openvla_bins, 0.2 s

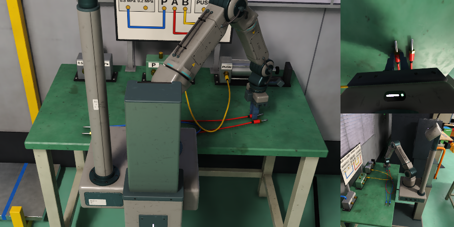R 334 5 1717, -2 82 58, 23 57 -79, 14. Base. Camera 1008, 2 -81 -58

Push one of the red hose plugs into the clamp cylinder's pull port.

128 125 126 128 126 127 0 128 128 128
